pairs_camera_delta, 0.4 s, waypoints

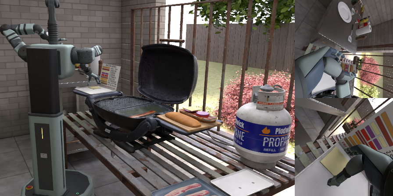R -482 -123 2477, -1 97 25, 70 -17 69, 81, tips 13 -16 100, 17 93 103, 3 95 102, -11 96 99. L -686 -459 2309, 83 -12 54, 36 -61 -70, 39, tips 12 -4 104, 13 -74 105, 6 -37 62, -8 -34 55. Base. Camera 772, 2 -97 -24

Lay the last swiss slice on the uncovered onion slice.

R: position x=+7 y=+8 z=+11 rotation rx=-0.1 ry=+1.5 rz=+0.3 thumb thumb_x=+0 thumb_y=+0 thumb_z=+0 index index_x=+0 index_y=+3 index_z=-2 middle middle_x=+0 middle_y=+0 middle_z=+0 ring ring_x=+0 ring_y=+0 ring_z=+0 | L: position x=+1 y=+0 z=+0 rotation rx=+0.0 ry=+0.0 rz=+0.1 thumb thumb_x=+0 thumb_y=+0 thumb_z=+0 index index_x=+0 index_y=+0 index_z=+0 middle middle_x=+0 middle_y=+0 middle_z=-1 ring ring_x=+0 ring_y=+0 ring_z=+0 | base forward=+0 left=+0 turn_left=+0.0
